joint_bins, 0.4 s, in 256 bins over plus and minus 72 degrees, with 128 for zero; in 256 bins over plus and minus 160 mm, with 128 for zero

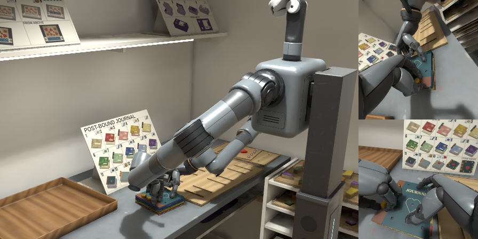R joints 37 12 -88 82 -10 -59 132, 449 181 46, 9 51 -85, 97 -23 -4, 54, tips 20 -1 124, 28 95 125, 6 44 74, -13 41 65. L joints 12 71 -51 88 -59 39 90, 424 270 48, 2 -3 -100, -32 95 -4, 10, tips 14 -36 122, 25 -59 122, 6 -65 123, -13 -41 63. Torso joints 778. Base. Camera -515 1481 806, 55 -79 -27, -82 -58 3

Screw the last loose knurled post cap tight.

128 128 128 129 128 128 128 139 128 128 128 128 128 128 128 128 128 128 128 128 161 109 111 95 112 190 70 0 127 134 132 128 126 130 128 126 129 128 128 125 128 128 128 128
